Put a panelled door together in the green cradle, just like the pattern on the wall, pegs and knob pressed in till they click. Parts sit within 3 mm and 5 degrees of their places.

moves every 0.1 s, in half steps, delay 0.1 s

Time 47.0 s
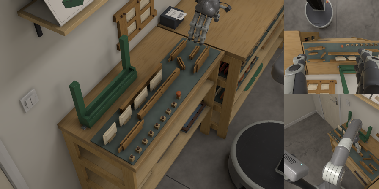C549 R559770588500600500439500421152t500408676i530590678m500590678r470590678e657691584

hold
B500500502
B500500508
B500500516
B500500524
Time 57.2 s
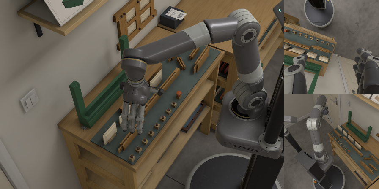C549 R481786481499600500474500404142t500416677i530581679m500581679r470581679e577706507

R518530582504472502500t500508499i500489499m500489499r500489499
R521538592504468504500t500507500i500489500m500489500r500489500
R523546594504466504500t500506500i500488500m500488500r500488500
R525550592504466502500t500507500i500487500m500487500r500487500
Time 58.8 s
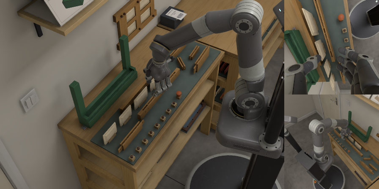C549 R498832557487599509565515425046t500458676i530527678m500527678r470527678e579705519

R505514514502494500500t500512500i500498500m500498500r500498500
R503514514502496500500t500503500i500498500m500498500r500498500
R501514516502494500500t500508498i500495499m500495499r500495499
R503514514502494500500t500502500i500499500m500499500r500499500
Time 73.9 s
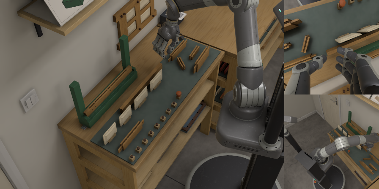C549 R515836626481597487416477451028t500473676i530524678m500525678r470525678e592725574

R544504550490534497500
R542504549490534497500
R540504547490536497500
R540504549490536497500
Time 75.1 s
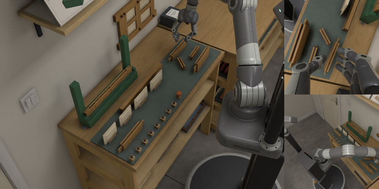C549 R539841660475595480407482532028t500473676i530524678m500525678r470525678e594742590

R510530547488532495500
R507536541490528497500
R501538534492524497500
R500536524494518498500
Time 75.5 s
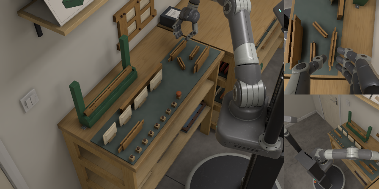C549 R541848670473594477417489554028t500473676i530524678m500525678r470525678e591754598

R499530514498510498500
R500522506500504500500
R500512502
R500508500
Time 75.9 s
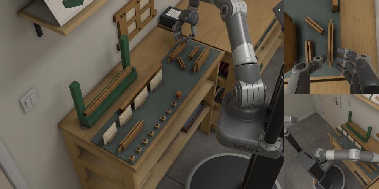C549 R541854673472593477420491560028t500473676i530524678m500525678r470525678e590758600

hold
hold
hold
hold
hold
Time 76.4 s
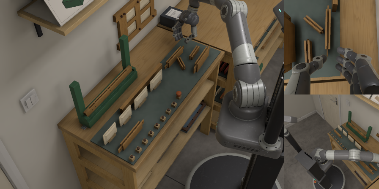C549 R541855673472593477420491560028t500473676i530524678m500525678r470525678e590758600

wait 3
R499494492
R493488481
R487486467
R482490454
R480500450e508462479
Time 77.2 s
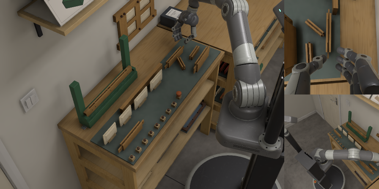C549 R539853667472593477420491560028t500473676i530524678m500525678r470525678e591751596

R480506454
R484510469
R491510483
R496506494
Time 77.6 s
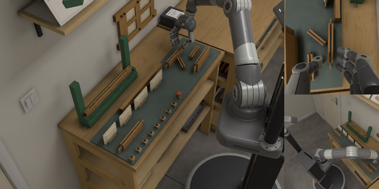C549 R535854659472593478420491560028t500473676i530524678m500525678r470525678e591747593

hold
hold
hold
R500508500
R500518500
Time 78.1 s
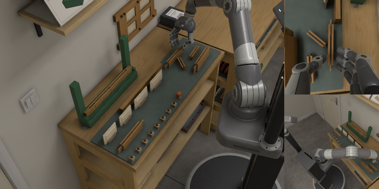C549 R535855659472593477420491560028t500473676i530524678m500525678r470525678e591747594

R500532500500500498500
R500542500
R500540498
R500534498
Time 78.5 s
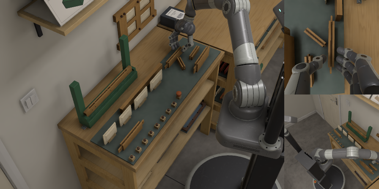C549 R535862659473594477420492560028t500473676i530524678m500525678r470525678e591751596

R500522500
R500512500
R500504500
hold
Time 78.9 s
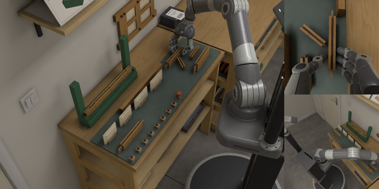C549 R535866659473594478420491559028t500473676i530524678m500525678r470524678e590752597

R500504500
Rt500506500i500494500m500495500r500496501
hold
Rt500506500i500494500m500495500
Rt500506500i500494500m500495500r500494500
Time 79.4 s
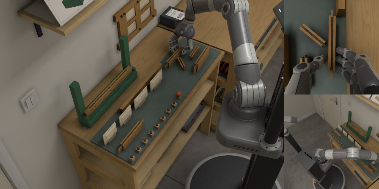C549 R535866659473594478420491559020t500477676i530520678m500521678r470523678e590752597

Rt500501500i500498500m500495500
R502506498498500500500i500499499m500499499r500493499
Rm500500499r500493499
Rt500501499r500493499
hold
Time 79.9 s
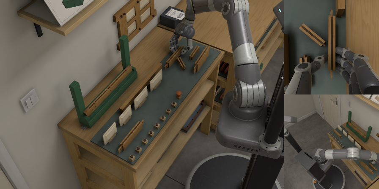C549 R535866659472594478420490559018t500478677i530518678m500519678r470519679e591752597

Rt500507497i500497499m500498499r500497498
Rt500516494i500493498m500493498r500493497
Rt500523490i500488496m500489496r500488495
R502500496t500523490i500487495m500488496r500486495
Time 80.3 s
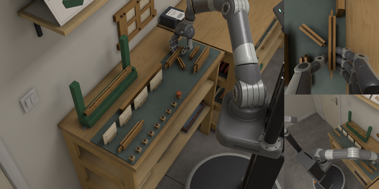C549 R535866659473594478420490559015t500480676i530518678m500519678r470519678e591752597

R502494496500500498500
R500476496504500496500t500520492i500488496m500489497r500488497
R496450496508500495500t500515494i500491497m500492497r500491497
R491428489515500491500t500516493
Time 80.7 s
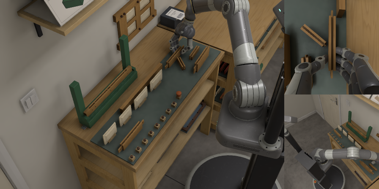C549 R535863658474595480420490559014t500480676i530518678m500518678r470518678e590747593

R485412483521500488500i500490497
R480402476525500484500t500519492i500489496m500490496r500489496
R474400468527500482500t500521491i500488495m500489496r500488496
R469404461527500482500t500522490i500487495
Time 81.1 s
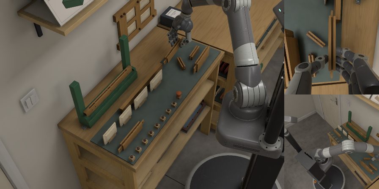C549 R532844655484599497419488557014t500480676i530518678m500518677r470518678e584728576

R463406457527500482500
R458410453527500482500
R454416448528500480500e477456416
R448420446528498480500
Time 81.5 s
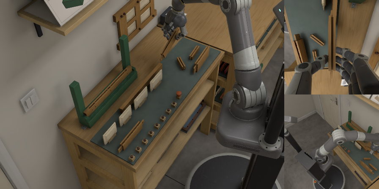C549 R524823645496598519417486555014t500480676i530517678m500518677r470518678e579716556

R444424443528500480500
R441430439528500480500
R439436437528500480500
R435440437528500480500
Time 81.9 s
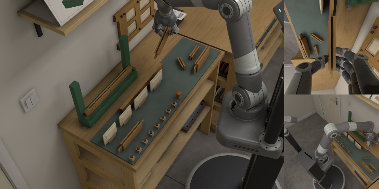C549 R512807633509591539415486551014t500480676i530517678m500518677r470518678e574711541

R429446436528500478500
R425454436528502478500
R421462436526502478500
R415472439526502478500
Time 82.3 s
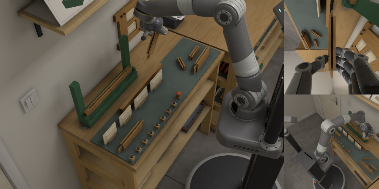C549 R497795619522579557414488549014t500480676i530517678m500518677r470518678e564712536

R410484441528502478500
R408500447528502478500
R407518453528502478500
R408538465528502478500
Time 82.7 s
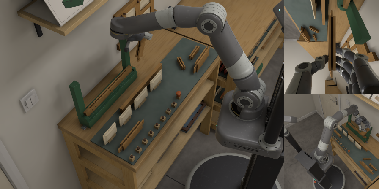C549 R478792607533562571413492548014t500480676i530517678m500518677r470518678e544722533

R415556479528502478500e383596485
R426566492526502480500e395602488
R442568503522500482500
R459560509515500487500
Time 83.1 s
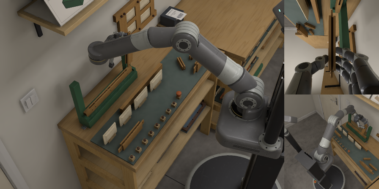C549 R461803603542542580413495549014t500480676i530517678m500518677r470518678e521743529

R475546508511500493500
R485530507
R492516503
R498508502
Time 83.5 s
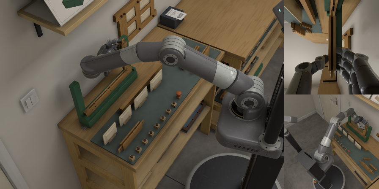C549 R456812604545534583413496549014t500480676i530517678m500518677r470518678e515752529

hold
hold
hold
R500502500
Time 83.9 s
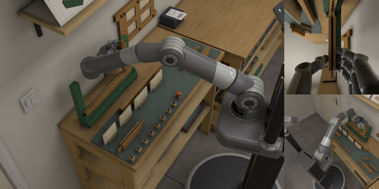C549 R456813605544534583412496548014t500480676i530517678m500518677r470518678e515752529

R498504500502498500500
R498508500
R500510500t500521491m500488495
R500510500
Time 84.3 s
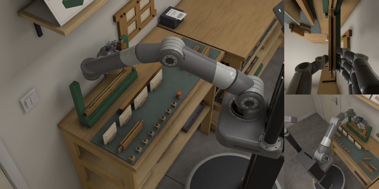C549 R456814605543534584412496547014t500480676i530517678m500518677r470518678e515753529

R500510500
R500510500
R500510500
R500510500
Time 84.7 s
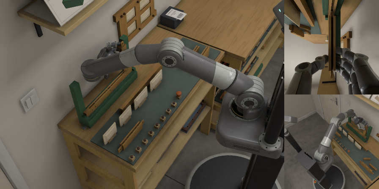C549 R456816605544534584412496547014t500480676i530517678m500518677r470518678e514754529

R500510500
R500510500
R500510500
R500510500
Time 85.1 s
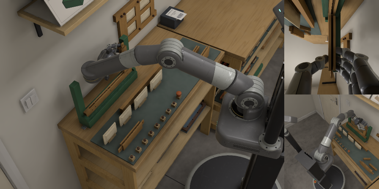C549 R456819605544534583412496548014t500480676i530517678m500518677r470518678e514755529

R500510500
R500510500
R500508500
R500506500
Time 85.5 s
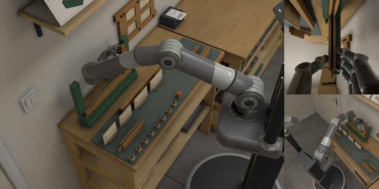C549 R456821605544534584412496547014t500480676i530517678m500518677r470518678e513756529

hold
hold
R500500500
hold
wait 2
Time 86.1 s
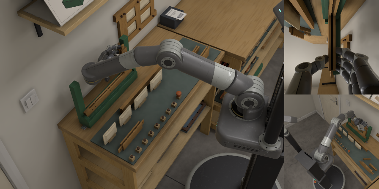C549 R456821605544534584412496547016t500479676i530518678m500518677r470518678e513756529

R500500500
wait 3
Rt500515494i500491496m500492497r500491497
Rt500504498i500497499m500497499r500497499
Rt500499500i500501500m500501500r500501500
Rt500498500i500502500m500502500r500502500
Rt500497500i500504500m500504500r500504500
Rt500496500i500505500m500505500r500505500
Rt500495500i500505500m500505500r500505500
Rt500497500r500503500
